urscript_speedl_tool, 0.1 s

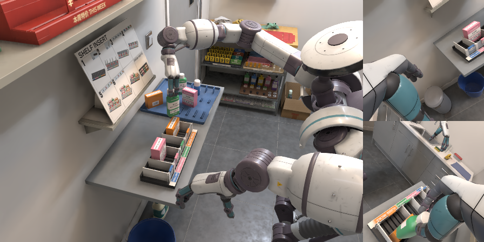R -38 700 1160, -1 100 -1, 7 -1 -100, 23, tips 22 35 153, 31 77 154, 6 81 154. L 75 710 512, 0 100 0, 95 0 -33, 119, tips 22 14 152, 30 -130 154, 6 -130 154. Base. Camera 972, 0 61 80, 100 0 0

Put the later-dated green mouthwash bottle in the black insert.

speedl(in_tool([-0.051, 0.128, 0.006, -0.02, -0.06, -0.74]), a=5) # right
rq_move(237) # right
set_thumb([0.000, 0.000, 0.000]) # right
set_index([0.000, 0.000, 0.000]) # right
set_middle([0.000, 0.000, 0.000]) # right
speedl(in_tool([0.000, 0.000, 0.000, 0.00, 0.00, 0.00]), a=5) # left
rq_move(0) # left
set_thumb([0.000, 0.000, 0.000]) # left
set_index([0.000, 0.000, 0.000]) # left
set_middle([0.000, 0.000, 0.000]) # left
set_base([0.000, 0.000, 0.00])
